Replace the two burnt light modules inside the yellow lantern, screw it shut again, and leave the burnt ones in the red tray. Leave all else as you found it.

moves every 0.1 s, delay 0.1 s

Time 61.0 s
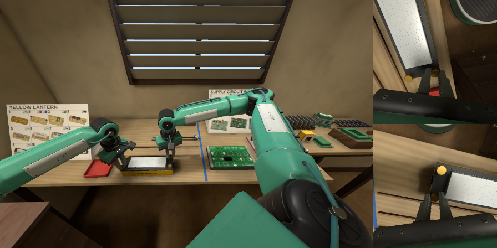C534 R481621358500600500413500450016e572550366 L426621343500600500472500404016e376567264

R500499499500441500500e498502501 L500499499500441499500
R500499499500445500510 L500499499500445500510
R500499499500465500508 L500499499500465500508
R500499499500487500500 L500499499500487500500
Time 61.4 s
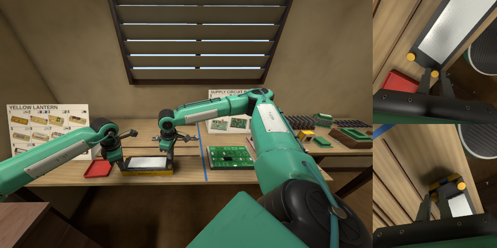C534 R481621358500600500482500402025e572552366 L426622343500600500556500417026e376568264

hold
R499498498500504500500 L500499498500504500500
R500498498500525500500e498497500 L500499498500525500500
R500499499500548500500 L499499498500548500500
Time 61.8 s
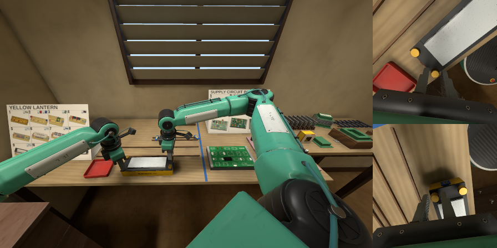C534 R481621358500600500491500400024e572552366 L426622343500600500563500423024e376569264

R500499499501558500500 L499499499500558500500
R500499499501559500500e498500501 L500499499500559500500
R500499498500560500500 L501499499500560500500
R500499498500560500500e496496500 L500499499501560500500
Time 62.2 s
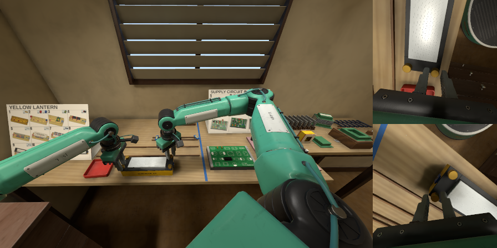C534 R481621358500600500423500436024e572551366 L426622342500600500490500401024e376568264

R500500499500560500500 L500500499501560500500
R499498499501559500500 L500499498501559500500
R500499499501559500500e499500501 L500498499500559501500
R500499499500559500500 L500499499500559501500
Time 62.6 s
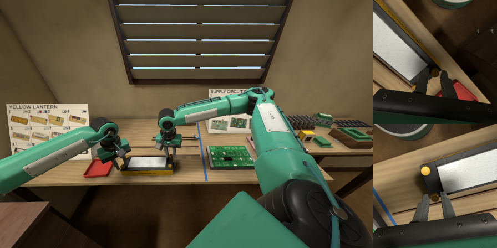C534 R481621358500600500402500521024e572550366 L426622342500600500416500446024e376566264

R500499499500559500500e497497500 L500500499500559500500
R500500498500560500500 L500500498500560500500
R500499498500560500500 L499498498501560500500
R500498499500559500500e498499501 L500498499501559500500
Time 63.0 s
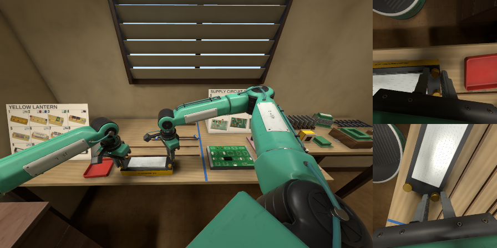C534 R481621358500600500455500589024e572549366 L426622342500600499405500532024e376565264

R500499499500559500500 L500499499500559500500
R500499499501560500500e497496500 L500499499500560500500
R500499499500560500500 L500500499500560500500
R499498499500560500500 L499499499501560500500
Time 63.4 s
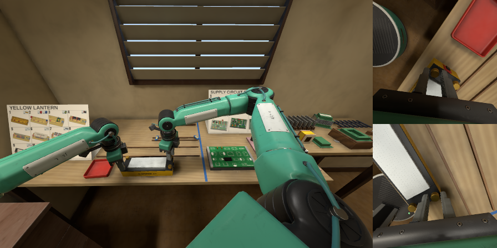C534 R481621358500600500542500591024e572549366 L426622342500600500466500594024e376565264

R500499499500559500500e498499501 L500499499501559500500
R500500499501559500500 L500499498500559501500
R500499499501560500500e497497500 L500499498500560501500
R500499498500560500500 L500500499500560500500
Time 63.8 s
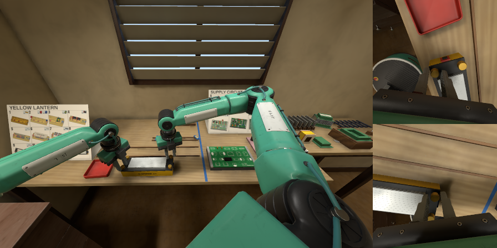C534 R481622358500600500597500524024e571549366 L426622342500600500552500585024e376565264

R500498499500559501500 L500499499500559500500
R500499499501559501500e498498500 L500498499500559500500
R500499498501560500500 L500499498500560501500
R500499498500556500500 L500500498501556500500
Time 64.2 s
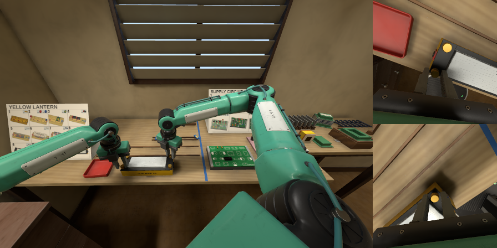C534 R481621358500600500580500439024e572548366 L426622342500600500599500512024e376564264

R500500499500534500500 L500500499500534500500
R500499499500512500500 L500499499500512500500
R500498499
hold
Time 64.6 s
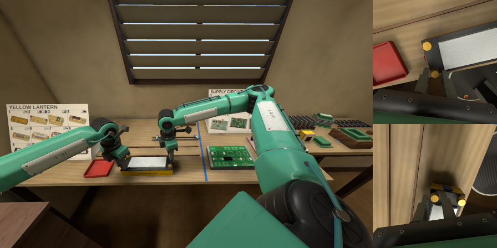C534 R481621358500600500537500407024e571548366 L426622342500600500592500460024e376564264

hold
hold
R500499499500500500490 L500499499500500500490
hold
hold
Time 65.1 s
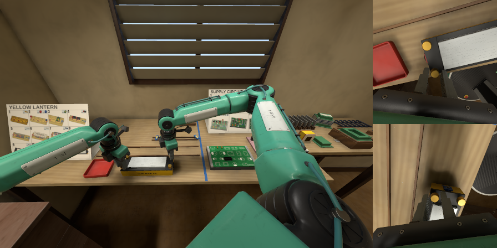C534 R481621358500600500537500407024e572548366 L426622342500600500592500460018e376564264

R500499498500500500496 L500499499500500500496
R500499499500487500500e497497500 L500499499500487500500
R500499499500463500500 L500499499500463500500
R500499498500446500500 L500499499500446500500
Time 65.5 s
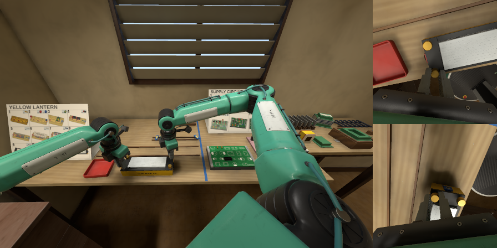C534 R481621358500600499544500410017e571547366 L426622342500600500594500467017e376564264

R500499498500441500500e499502501 L500499499500441500500
R500499498500440500500 L499499499500440500500
R500499498500440500500e499502501 L499499499501440500500
R500499498500440500500 L499499499500440500500
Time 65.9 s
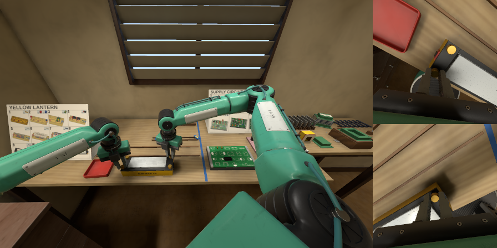C534 R481621358500600500596500474017e572548366 L426622342500600500587500549016e376564264

R500499498500440500500e497500500 L499499499500440500500
R500499498500441499500 L499499499501441500500
R500499498500441499500 L499499499501441500500
R500499499500441500500e499501500 L499499499500440500500
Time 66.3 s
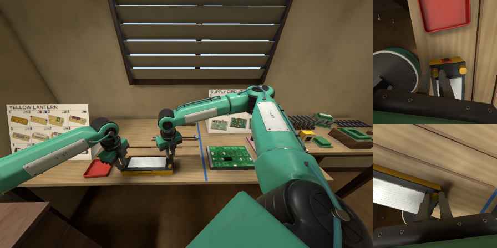C534 R481621358500600500581500559017e572548366 L426622343500600500516500599016e376565264

R500499499500440500500 L499499499500440500500e501499501
R501499499500440499500 L499499498501440500500
R501499499500440499500 L499499498500440500500
R501499499500440499500 L500499498500441500500
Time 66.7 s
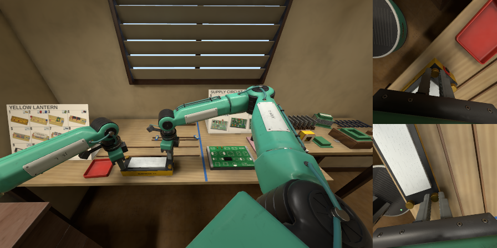C534 R481621358499600500504500600017e572549366 L426622343500600500433500574016e376565264

R501499499500441500500e498501500 L500499498500441500500
R500499499500441500500 L499499498500440500500
R500499500501440500500 L499499498500440500500
R500499500501440500500e499502501 L499499499500440499500
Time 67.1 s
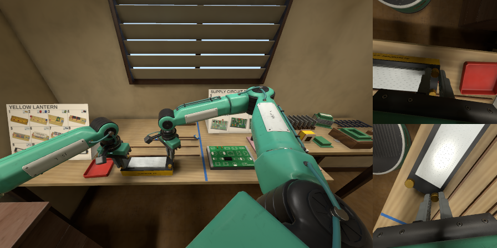C534 R481621358499600499425500566017e572550366 L426622343500600500400500494016e376566264

R500499499500441499500 L500499499500441499500
R500499499500441499500e499501501 L500499499500441499500
R500499499500441500500 L500499498500441500500
R500499499500440501500e500501500 L500499498499440500500
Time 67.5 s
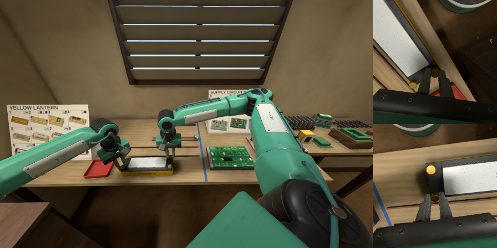C534 R481621358500600500402500482017e572551367 L426622343500600500442500418016e376567264

R500499499500440500500 L500499499500440500500
R500499499500441500500e497499500 L500499499500440500500
R500498499500441500500 L500498499500441499500
R500498498500454500510 L500498499500454499510
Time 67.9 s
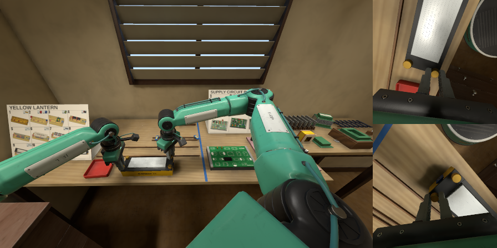C534 R481621358500600500453500412017e572551366 L426622343499600500528500404016e376568264

R500499498500477500508 L500498498500477500508
L500499498
hold
R500497499500504500500 L500498499500505500500
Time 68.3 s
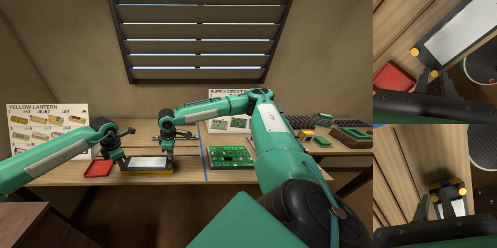C534 R481620358500600500493500400025e572551366 L426621342500600500565500424024e376568264

R500495499500510500500 L500496499500512500500
R500492499500522500500 L500493499500524500500
R500489497501535500500e499494500 L500490499500538500500
R500488493501544500500e498492500 L500489502501547500500
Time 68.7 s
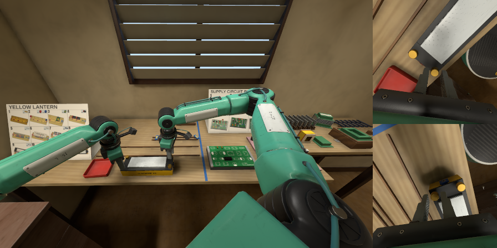C534 R481619358500600499476499403025e572551366 L426620342500600500550500413024e376567264

R500490487500549500500e497493500 L500490505501551500500
R500494483500551500500e495494500 L500493509500553500500
R500497480500551500500 L501496513500554501500
R501497478500550500503 L501497515501554501503
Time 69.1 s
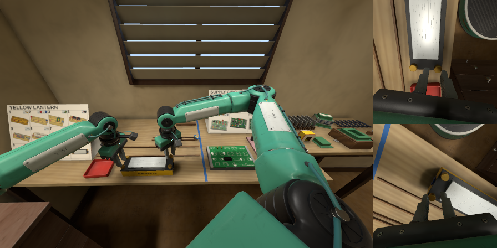C534 R481616354500600500419500442025e572548366 L426617345500600500477500403024e377565266

R501497479500548500500 L500497515501554500500
R500498482500540500500e495497501 L500497515500553500500
R500499487500528500500e494495500 L500498514500552500500
R500498493500516500500 L501498512501543500500
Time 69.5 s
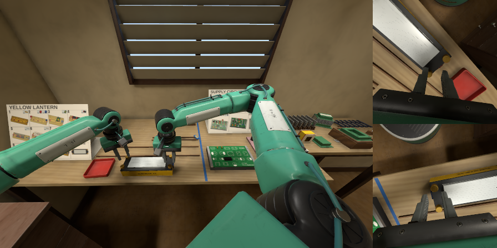C534 R482615345500600500400500507028e571547366 L426616352500600500414500449027e382563270

L501498508501530500500
R500499498500501500500 L500498504501517500500
hold
L499499499500501500500
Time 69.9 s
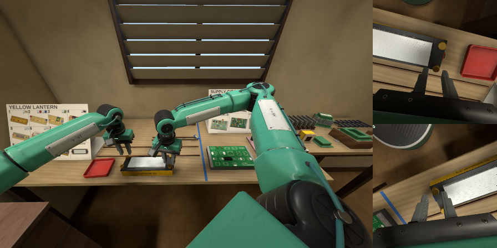C534 R482615344500600500402500521028e570546366 L427615356500600500400500495027e385563273

hold
hold
hold
R500499499500524500500 L500499499501524500500
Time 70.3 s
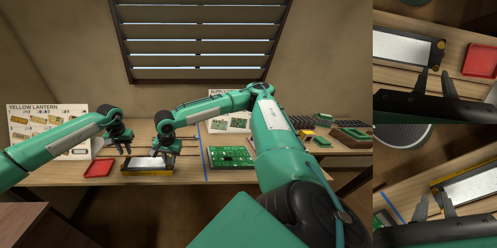C534 R482615344500600500402500521028e570546366 L427615357500600500400500496027e385563273

R500500499500549500500 L500500499501548501500
R499501499500558500500e498499501 L499501499500557501500
R499501499500557500500 L499501499500558500500
R499500499501557500500e496496500 L499500499500558500500
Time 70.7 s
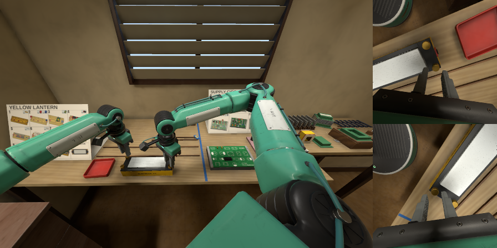C534 R481616344499600500437500578028e570546366 L426616357500600500419500559027e385563273

R500501498500558500500 L499501499500558500500
R500503498500558500500 L499503499500558500500
R500506499500558500500e497500501 L500507499500558500500
R500508499500558500500e497500501 L500509499501558500500
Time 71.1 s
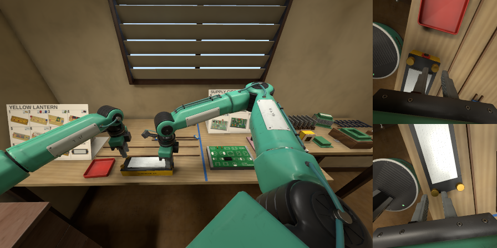C534 R481617344500600500519500598028e570546366 L426617357500600500494500600027e385563273

R500508499500558500500e498503501 L500509499501557500500
R500507499500557500500e498504501 L500508498500557501500
R500505499500554500500e498502501 L500506499500554501500
R500503498500534500500e496500500 L500502499500534500500
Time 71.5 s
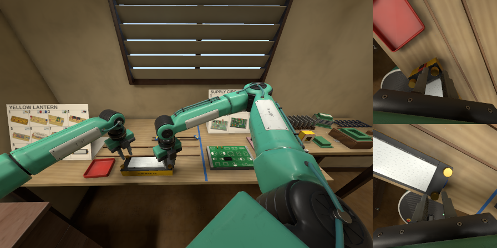C534 R481620344500600500587500550028e569546366 L426621357500600500571500570027e385564273

L500500499500512500500
hold
R500498499501500500500
hold
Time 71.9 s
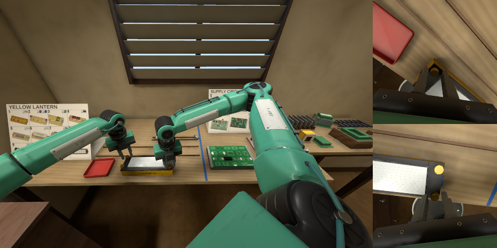C534 R481621344500600500595500531028e568545366 L426622357500600500584500554027e386564273

R499499499500500500500
R499499499500500500484 L500499498500500500485
R500499499
hold
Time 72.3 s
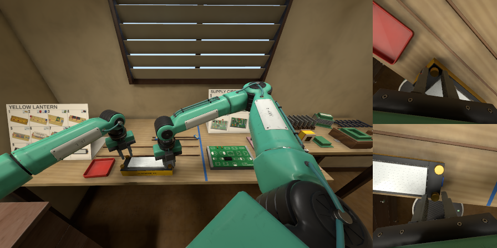C534 R481621344500600500595500531028e568545366 L426622357500600500584501554018e386564273

L500499499500500500493
hold
hold
R500499499500496500500 L500499499501496500500
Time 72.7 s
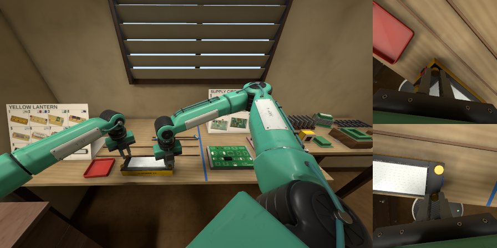C534 R481621344500600500595500531016e568545367 L426622357500600500584501554016e386564273

R500499499500475500494 L500499499501475500500
R500499499500453500500 L500499499500453499500
R500499499500442500500e500502501 L500499499500442499500
R500499499500441500500 L500499499500440499500
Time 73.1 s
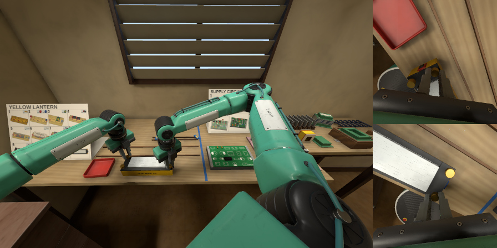C534 R481621344500600500570500571016e569546367 L426622357500600499550501587016e386565273

R500499499500441500500e499500500 L500499499501441500500
R500499499500440500500 L500499498500441500500
R500499499500440499500 L500499498500440500500
R500499499500440499500e499502501 L500499498500440500500
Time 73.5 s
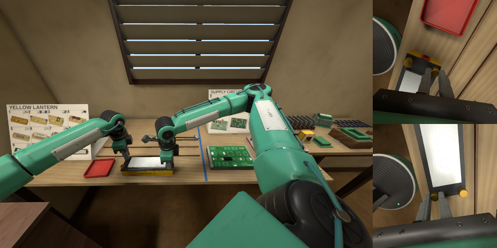C534 R481621344499600500488500599016e569547367 L426622357500600500463500593016e386565273

R500499499500441500500 L500499498500441500500
R500499499500441500500e498500500 L500499498500441500500
R500499499500440500500 L500499498500440499500
R500499499500440500500 L500499498500440499500
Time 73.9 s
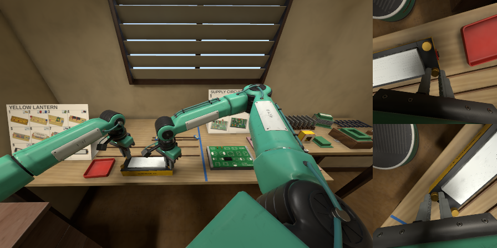C534 R481621344500600500415500553016e569548367 L426622357500600500404500530016e386566273

R500499499500441500500e498499500 L500499498500441500500
R500499499500440500500 L500499498500440500500
R499499499501440500500 L500499498500440499500
R499499499501440500500 L500499499500440499500
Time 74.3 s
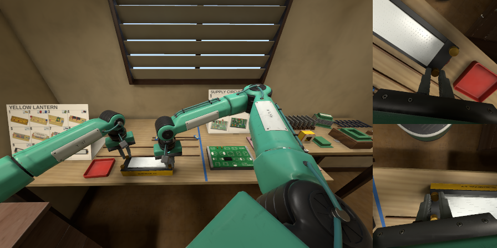C534 R482621344500600499406500466016e569548367 L426622357500600500418500443016e385567273

R499499499500441500500e497499500 L500499499500441499500
R499499498500441500500 L500499499500441499500
R499499498500440500500 L500499499500440499500
R499499499500444500510e499502501 L501499499500444500510
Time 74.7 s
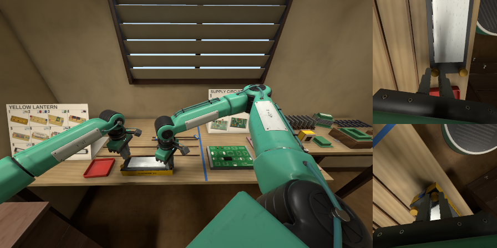C534 R481621344500600500467500406016e569548367 L426621357500600500492500400016e386568273

R499499499500465500509 L501499499500465500509
R500499498
R500499498500498500500
R500499499500504500500 L499498498501504500500
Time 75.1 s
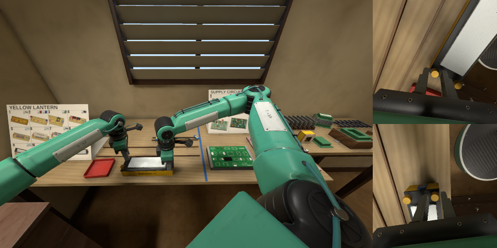C534 R481621344500600500509500400025e569549367 L426622357500600500534500406025e386568273

R500499499500525500500 L499498498501523500500
R500499499500548500500e499499500 L500499499500543500500
R500499499501558500500 L500499499500552500500
R500499499501559500500 L500499499500555500500
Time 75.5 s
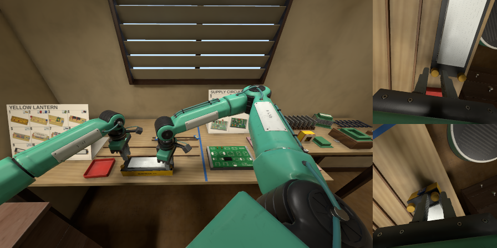C534 R481621344500600500462500407025e569549367 L426622357500600500491500400025e386568273

R500499498500559500500e498499500 L500499499500555501500
R500499498500559500500 L500499499501554501500
R500499499501559500500e498497500 L500499498501554500500
R500499499501560500500 L500499498500555500500
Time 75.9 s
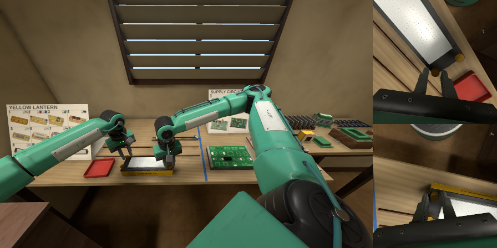C534 R481621344500600499404500471025e569548367 L426622357500600500421500438025e386567273

R500499499500560500500 L500499499500555500500
R500499499500559500500e498498500 L500499499500554500500
R500499499500559500500 L500499499500554500500
R499498498501559500500 L500499498501555500500
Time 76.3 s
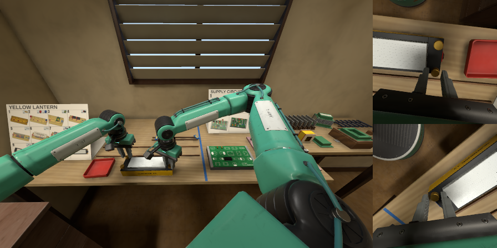C534 R481621344500600500417500557025e569547367 L426622357500600500401500516025e385566273

R500499498501560500500e499500501 L500499498501555500500
R500499499500560500500 L499499499500555500500
R500499499500560500500e498497500 L499499499500555500500
R500500499500560500500 L500499499500554501500
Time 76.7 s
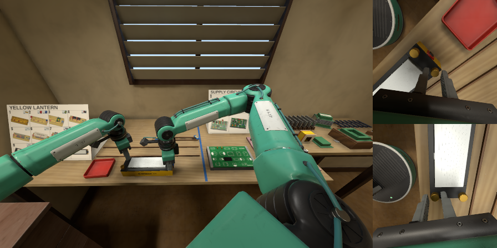C534 R481621344500600500493500600025e569547367 L426622357500600500445500583025e385565273

R500499499500559500500 L500499499501554501500
R500499499500559500500e498498500 L500499499500554500500
R500499499501560500500 L500499498500555500500
R500499499501559500500 L500499498500555500500
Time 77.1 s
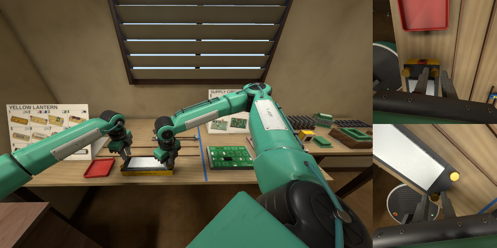C534 R481621344500600500574500568025e568546367 L426622357500600500523500597025e385565273

R500499498500559501500e501500500 L500499499500555500500
R500499499500560501500 L500499499500554500500
R500499499500560500500e498498500 L500499499500554500500
R500499499500559500500 L500499499500555500500
